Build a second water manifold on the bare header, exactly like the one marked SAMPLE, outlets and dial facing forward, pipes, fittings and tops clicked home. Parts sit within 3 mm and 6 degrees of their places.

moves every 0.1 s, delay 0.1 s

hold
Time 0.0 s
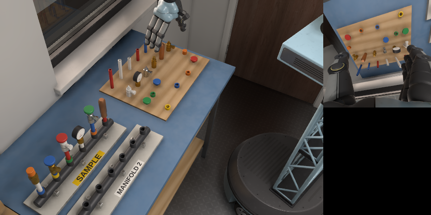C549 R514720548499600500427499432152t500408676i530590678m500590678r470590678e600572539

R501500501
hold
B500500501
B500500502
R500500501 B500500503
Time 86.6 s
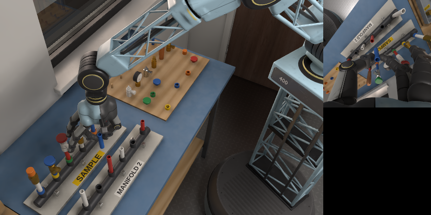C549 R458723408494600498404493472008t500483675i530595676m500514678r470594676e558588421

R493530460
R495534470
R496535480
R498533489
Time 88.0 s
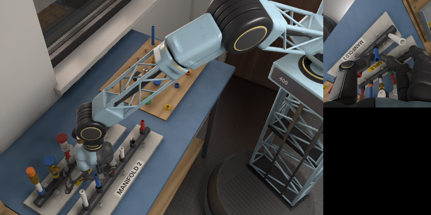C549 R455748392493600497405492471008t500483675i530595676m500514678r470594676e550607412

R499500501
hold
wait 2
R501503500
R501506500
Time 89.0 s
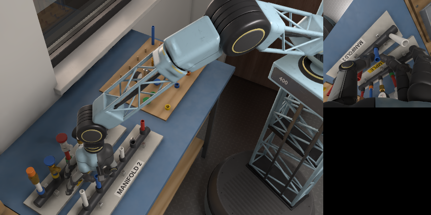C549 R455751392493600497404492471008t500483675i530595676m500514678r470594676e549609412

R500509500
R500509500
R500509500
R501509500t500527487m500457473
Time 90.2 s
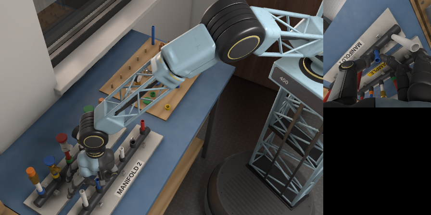C549 R455758393492600497404491472007t500483674i530595676m500514677r470594676e547613411

R500504499
R500499499
R500497500
R500496500
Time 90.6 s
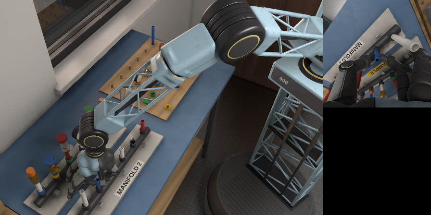C549 R455757393492600497404492472008t500483674i530595676m500515677r470594676e547612411

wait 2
R501499500t500515494m500477490
R501500500t500501500m500499500
Rt500499500m500501500
hold
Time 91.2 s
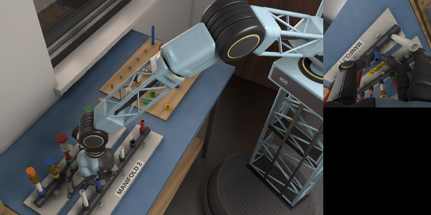C549 R455757393492600497404492472012t500481675i530595676m500517678r470594676e547612411

R500501499t500499499
R500499500i500502499m500500499r500502499
R500491500t500495500i500505497m500505500r500506498
R500481500t500490501i500515492m500510500r500517491
R501469503i500517490r500520489
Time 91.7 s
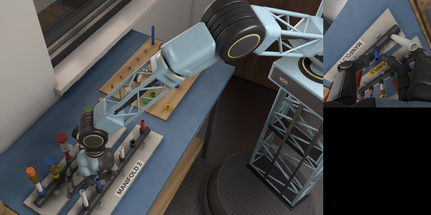C549 R455755392492600497404492472017t500479675i530598674m500519678r470598674e548610412

R502461508t500495501i500521487m500505500r500519488e513475504
R504459520i500516489m500501500r500513490
R506460531i500511492r500509493
R508466541r500506495
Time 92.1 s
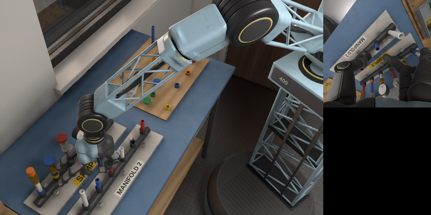C549 R456738398492600497404491472031t500472676i530621660m500526678r470619661e554597417

R510475547i500502498r500504497
R511483550
R510487551i500502498r500502498
R510492553i500503497r500501499
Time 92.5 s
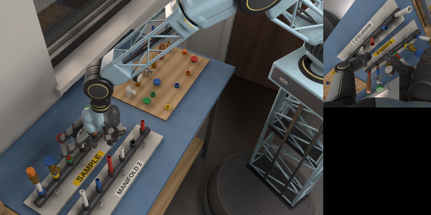C549 R460728419492600497404491472030t500472676i530622659m500526678r470624658e557585429

R511495554
R512498554500500498500r500502498
R511500554r500502498
R510502554501501499500
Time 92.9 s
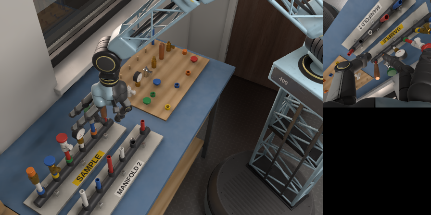C549 R465726442493600496404492472030t500472676i530622659m500526678r470623658e557580442

R511502553
R512502553e499495524
R512503554e499497525
R511503554
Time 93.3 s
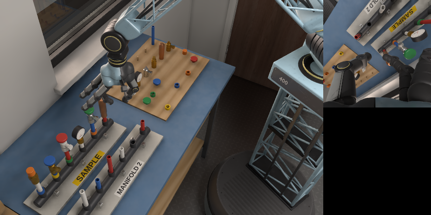C549 R469727466493600497404493472030t500472676i530622659m500526678r470623659e557578453

R511502554
R511502554
R511503553
R511503553
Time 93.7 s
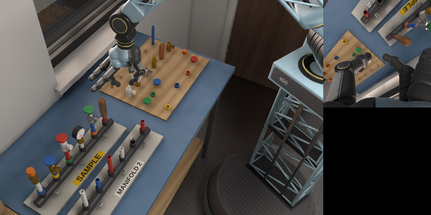C549 R474728490493600497404493472030t500472676i530622659m500526678r470623659e556577467

R511503553
R511503554
R511502554
R511502554500500499500
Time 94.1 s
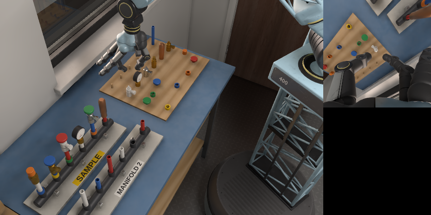C549 R478730513493600497404493472030t500472676i530622659m500526678r470623659e556578480

R511503553
R511503553
R512503553e499508526
R511502554501500500500e499509526
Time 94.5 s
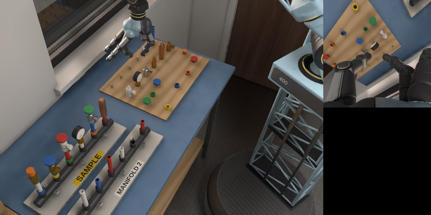C549 R483731537494600497404494472030t500472676i530622659m500526678r470623659e556581493

R511503553
R511503554
R511503554
R511503553
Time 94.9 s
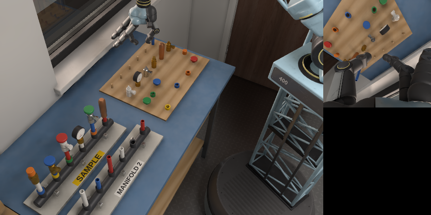C549 R487732561495600498404494472030t500472676i530622659m500526678r470623659e557586507

R511503553
R511502554
R511503553501501500500
R511505552
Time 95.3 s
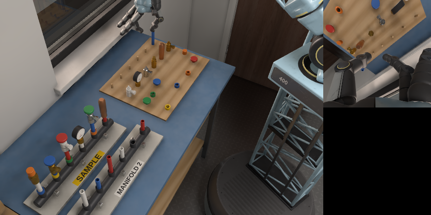C549 R492733585495600498404494472030t500472676i530622659m500526678r470623659e558593521

R510508551
R510512546
R508515539
R506518529
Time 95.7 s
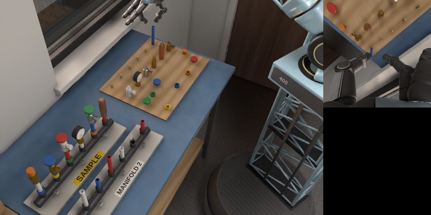C549 R496738606495600498404495473030t500472676i530622659m500526678r470623659e559604533

R504521520
R503520511
R501515505
R500508501
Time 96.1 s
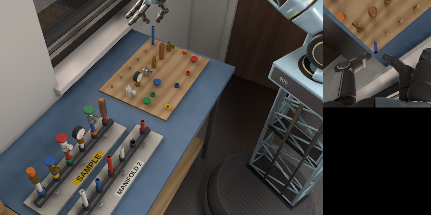C549 R498746614495600498404495473030t500472676i530622659m500526678r470623659e558611539

hold
hold
hold
hold
hold
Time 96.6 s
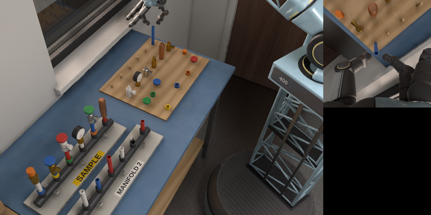C549 R498748614495600499404494473030t500472676i530622659m500526678r470623659e558611539

R501500499
hold
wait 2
R501505500
R501512500e495509500
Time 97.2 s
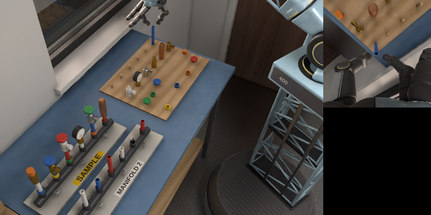C549 R498748614495600499404494473030t500472676i530622659m500526678r470623659e558611539

R500516500e494512501
R499516500
R500513501
R501511501
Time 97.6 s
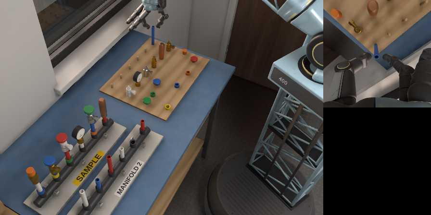C549 R498754614495600498404495473030t500472676i530622659m500526678r470623659e556616540

R500506500
hold
hold
hold
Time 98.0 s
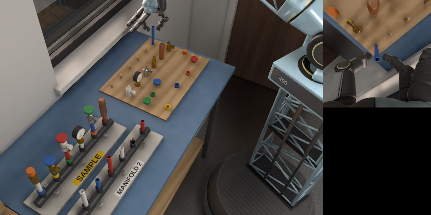C549 R498757614495600499404495473030t500472676i530622659m500526678r470623659e556617540

R500501500t500502500i500503497m500499500r500502498
R500502500t500505500m500495500
R500502500t500505500
Rt500505500i500503497m500495500
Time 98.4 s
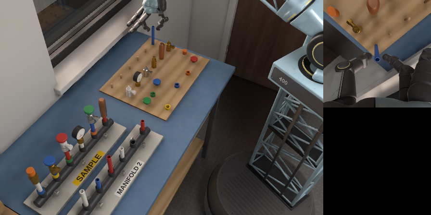C549 R498757614495600499404494473026t500475676i530622660m500524678r470622660e556618540

Rt500505500m500495500
Rt500505500m500495500
Rt500505500m500495500
R500498500t500505500m500495500
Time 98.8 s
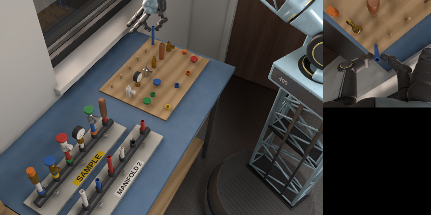C549 R498757614495600499404494473014t500480676i530621660m500518678r470622660e556618540

R500494500t500501500m500499500
R500489500t500510496i500502498m500483493r500501499
R500485500t500521490i500498501m500467483r500497502
R500484500t500529485i500495504m500458474r500494505
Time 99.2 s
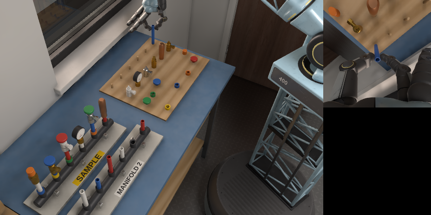C549 R498754614495600499404494473010t500482676i530620661m500516678r470621660e557615540

R500486499t500528485i500493505r500493506
R500489499t500528485i500495504m500458474r500494504
R500494500i500497502m500458475r500495503
R501498500i500499500r500496503
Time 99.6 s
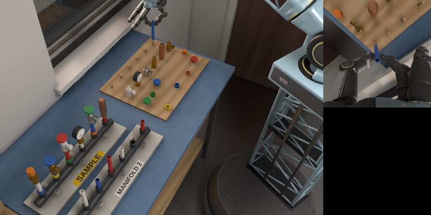C549 R498749614495600499404494473008t500484675i530609670m500515677r470611668e558612539

Rr500493504
hold
R500499499i500504498r500497502
R500491498r500496502
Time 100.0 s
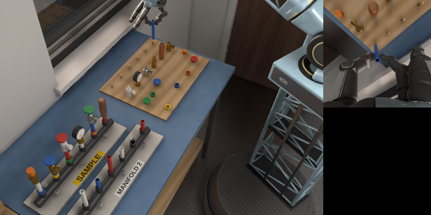C549 R498749614495600499404494473008t500484675i530603673m500515677r470604672e558612539

R499482494
R499476483r500498501
R498475472i500499500r500498501
R496479461
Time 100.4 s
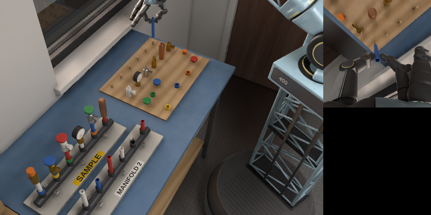C549 R497741609494600499404494473008t500484675i530608670m500515677r470601674e559603533

R495484452i500498501m500458474
R495489448i500495503r500498501
R495493447
R495495447
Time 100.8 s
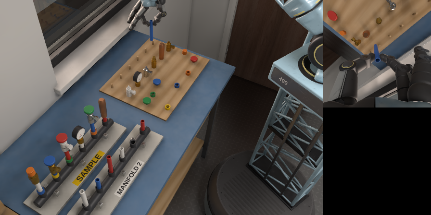C549 R495735588494600499404494473008t500484675i530604673m500515677r470599675e559591519

R495496447
R495496446
R495497446499499500500e498484468
R495497446
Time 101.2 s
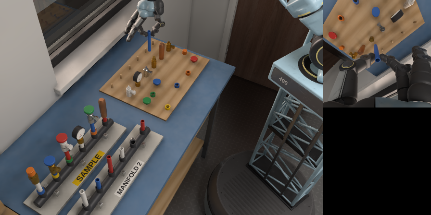C549 R493733565494600499404494473008t500484675i530601674m500515677r470599675e559583506

R494496447
R495496447
R495496447500500500500
R495497446
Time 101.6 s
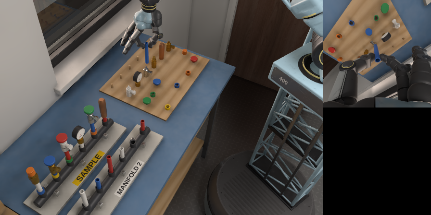C549 R491731541494600498404494472008t500484675i530601674m500515677r470599675e559577492

R495496446499500500500
R495496447
R495496447
R494496446
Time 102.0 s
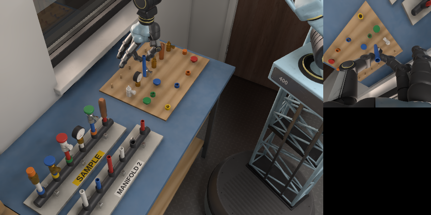C549 R489730518493600498404493472008t500484675i530601674m500515677r470599675e561573479

R494497446
R495497447
R495496447500500501500
R494496447
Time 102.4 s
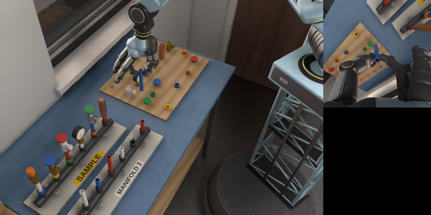C549 R487729494494600498404493472008t500484675i530601674m500515677r470599675e563571466

R495497446
R495497447e504499467
R495497447
R495499447
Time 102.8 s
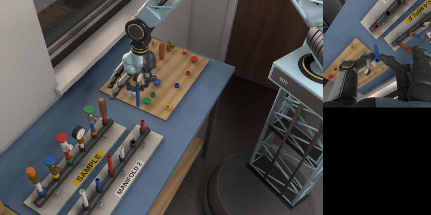C549 R485727471493600498404493472008t500484675i530601674m500515677r470599675e565570452

R495501449
R495506454500499501500
R495510460
R497515469
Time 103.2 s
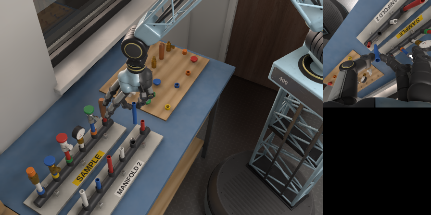C549 R483729449492600498404492472008t500484675i530601674m500515677r470599675e565573441

R498518479
R499519488
R499515494
R500508498
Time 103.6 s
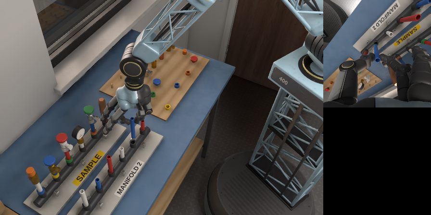C549 R482736441492600498404492472008t500484675i530601674m500515677r470599675e561578437

R500502500
hold
hold
hold
